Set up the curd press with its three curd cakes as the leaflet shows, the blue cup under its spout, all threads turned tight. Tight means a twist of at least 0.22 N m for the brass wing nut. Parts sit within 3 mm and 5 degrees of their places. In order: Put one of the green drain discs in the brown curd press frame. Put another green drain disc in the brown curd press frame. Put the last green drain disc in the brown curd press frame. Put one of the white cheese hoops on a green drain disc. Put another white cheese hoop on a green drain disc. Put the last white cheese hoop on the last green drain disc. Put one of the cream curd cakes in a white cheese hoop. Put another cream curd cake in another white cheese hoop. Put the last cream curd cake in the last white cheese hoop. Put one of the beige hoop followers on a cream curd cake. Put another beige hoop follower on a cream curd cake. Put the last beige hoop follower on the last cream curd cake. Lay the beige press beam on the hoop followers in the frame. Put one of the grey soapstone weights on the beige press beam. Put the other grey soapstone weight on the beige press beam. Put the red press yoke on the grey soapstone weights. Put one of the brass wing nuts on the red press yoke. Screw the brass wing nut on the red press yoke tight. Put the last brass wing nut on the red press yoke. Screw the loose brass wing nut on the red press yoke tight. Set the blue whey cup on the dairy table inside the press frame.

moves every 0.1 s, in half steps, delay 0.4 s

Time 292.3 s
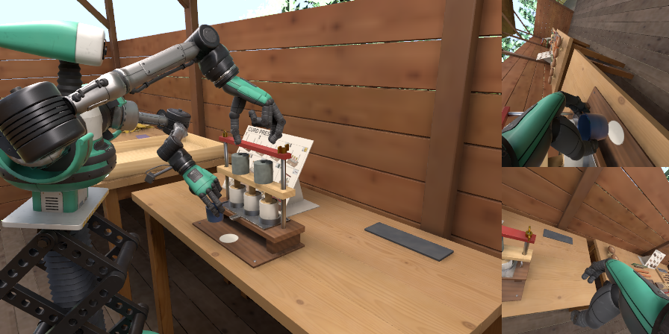C516 R501540447501600500599499510060t515509624i523584625m506584625r490540566l479539559e423521383 L470607507542587527447500585045t515484624i523425625m506424625r490458556l478459551e427558599

L500578498500504500500
L498584498500504500500e490534495
L498558500
L498528498
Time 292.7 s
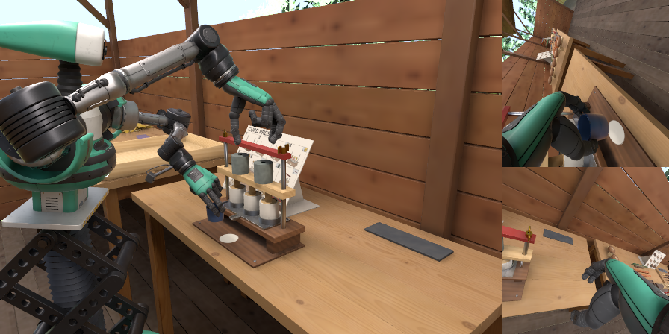C516 R501540447501600500599499510060t515509624i523584625m506584625r490540566l479539559e423521383 L470607507542587527447500585045t515484624i523425625m506424625r490458556l478459551e427558599

L498512500
hold
hold
L513500509
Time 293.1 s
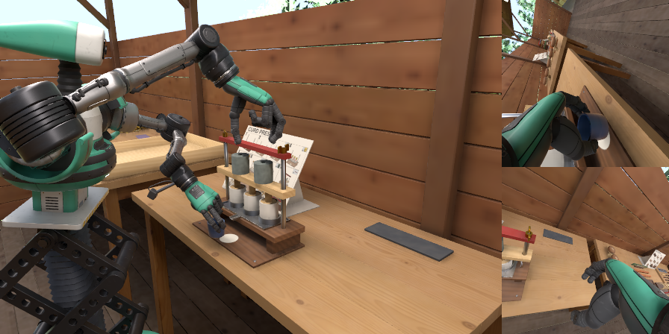C516 R502540447501600500599499510060t515509624i523584625m506584625r490540566l479539559e423520383 L470622507543587526448500586045t515484624i523425625m506424625r490458556l478459551e425564598

L525504518
L534506524
L534508524
L527512520
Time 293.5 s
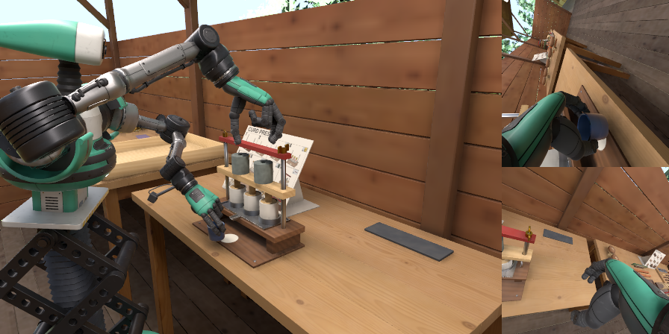C516 R501540447501600500599499510060t515509624i523584625m506584625r490540566l479539559e423520383 L471623507543587526448500586045t515484624i523425625m506424625r490458556l478459551e425564598

L519514515
L511512507
hold
L500500500
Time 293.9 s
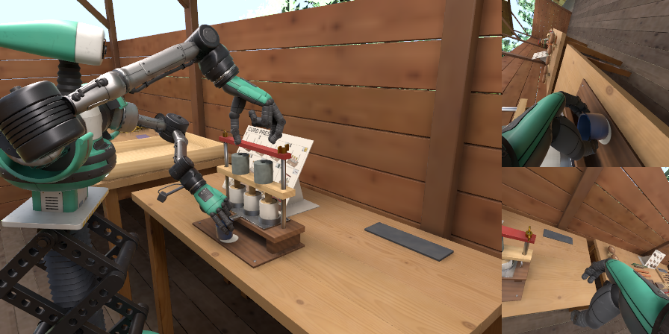C516 R501540447501600500599499510060t515509624i523584625m506584625r490540566l479539559e423520383 L478625512543587526448500586045t515484624i523425625m506424625r490458556l478459551e424563600

hold
hold
hold
hold
L498498500
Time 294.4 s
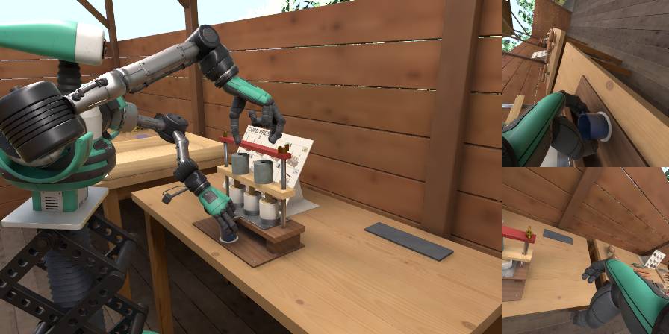C516 R501540447501600500599499510060t515509624i523584625m506584625r490540566l479539559e423520383 L479626513543587526448500586045t515484624i523425625m506424625r490458556l478459551e423563601

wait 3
L500500500t500491499i500504500m500504499
Lt499500500i500501500m500501500
Lt500501500i500499500m500499500
Lt500501500i500498500m500498500
Lt500501500i500498500m500498500
Lt500502500i500497500m500497500
Lt500507500i500492500m500492500r500500503l500500502
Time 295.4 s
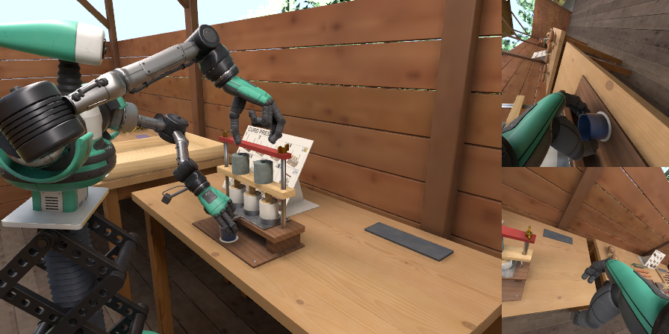C516 R501540447501600500599499510060t515509624i523584625m506584625r490540566l479539559e423520383 L479626513543587526448500586048t515486625i524424626m506423626r490458556l478459551e423563601

Lt500506500m500493500r500501504l500501503
Lr500503504l501502506
Lt500501500r500501505l500501504
hold
L500498500r500500504l500500502
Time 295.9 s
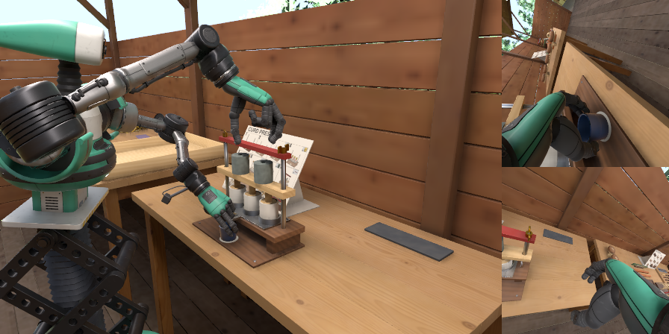C516 R501540447501600500599499510060t515509624i523584625m506584625r490540566l479539559e423520383 L479626513543587526448500586059t515491625i524417626m506416626r490458558l478459552e423563601

Lr500500502
Lr500500502
L498484498l501500501
L498458494
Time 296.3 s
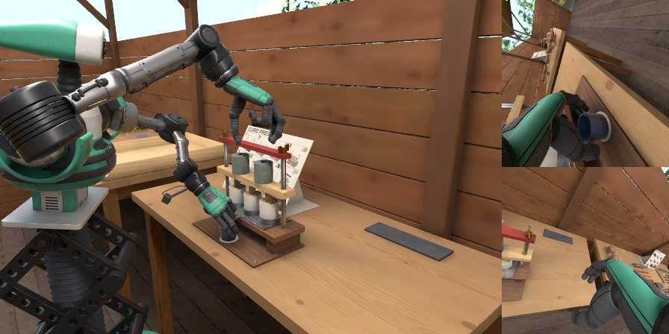C516 R501540447501600500599499510060t515509624i523584625m506584625r490540566l479539559e423520383 L479626513543587526448500586064t515493625i524415625m506414626r490459563l478460557e423563601

L491434481l500500501e520468495
L481422457
L476422435502500502500
L475426425
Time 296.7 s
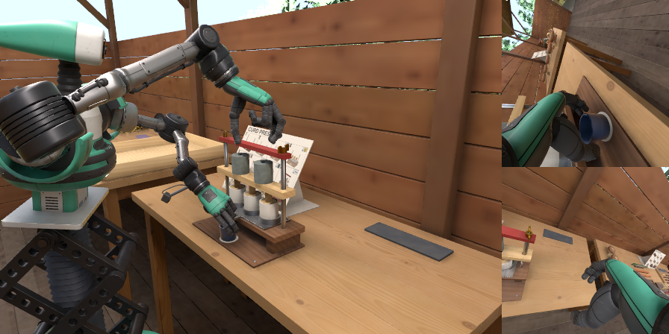C516 R501540447501600500599499510060t515509624i523584625m506584625r490540566l479539559e423520383 L479624512543587526448500586064t515493625i524415625m506414626r490459565l479460558e423563601

L477440431
L480456445
L486476463
L495488482
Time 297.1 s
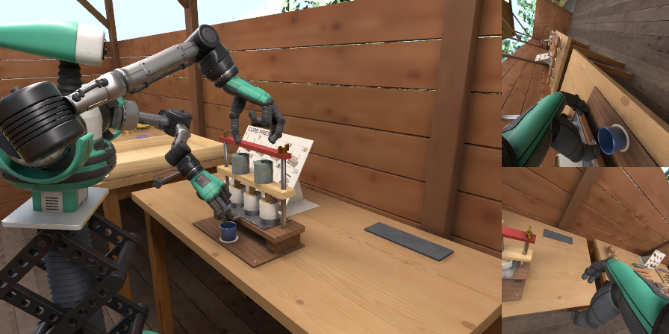C516 R501540447501600500599499510060t515509624i523584625m506584625r490540566l479539559e423520383 L474607501542587527448499586064t515493625i524415625m506414626r490459566l478460559e432557594

hold
hold
hold
hold
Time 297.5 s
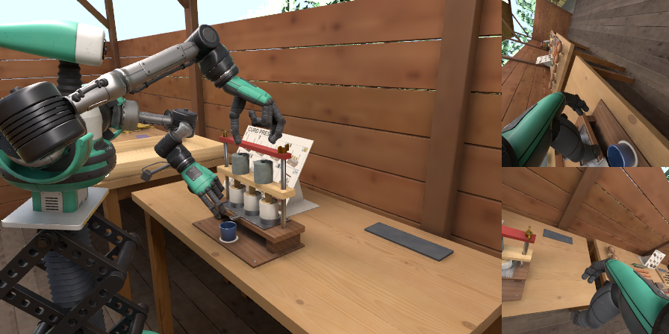C516 R501540447501600500599499510060t515509624i523584625m506584625r490540566l479539559e423521383 L471601493542587527448499586064t515493625i524415625m506414626r490459566l478460559e436556586

hold
hold
hold
hold
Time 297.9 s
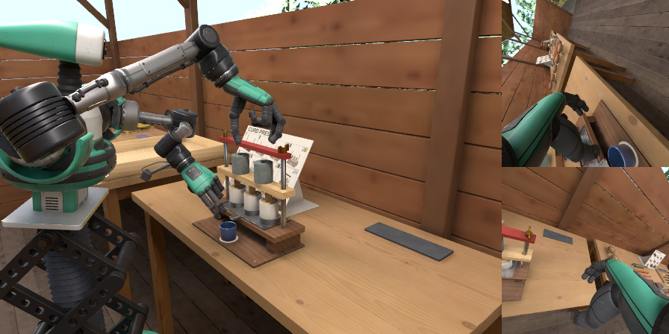C516 R501540447501600500599499511060t515509624i523584625m506584625r490540566l479539559e423521383 L471601493542587527448499586064t515493625i524415625m506414626r490459566l478460559e436556586

hold
hold
hold
hold
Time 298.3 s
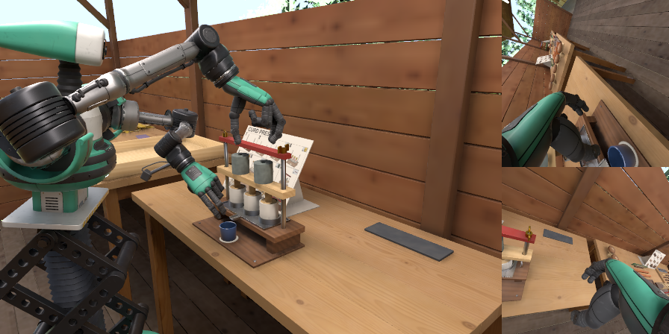C516 R501540447501600500599499510060t515509624i523584625m506584625r490540566l479539559e423521383 L471601493542587527448499586064t515493625i524415625m506414626r490459566l478460559e436556586

done
